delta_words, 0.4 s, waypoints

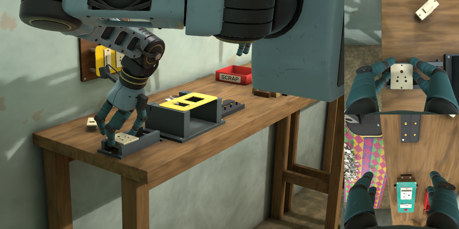R 262 291 1483, 0 100 0, -79 0 61, 112, tips 19 -66 131, 19 66 131, -19 66 131, -19 -66 131. L -123 395 1098, -30 93 24, 63 0 78, 27, tips 19 23 130, 19 -21 129, -19 -31 131, -19 31 131. Base. Camera 434, 0 31 95, 100 0 0

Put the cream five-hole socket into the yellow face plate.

R right 0i500500500m500500500r500500500 L up 30 open 11t500504502i500493502m500506499r500494500 B500499500
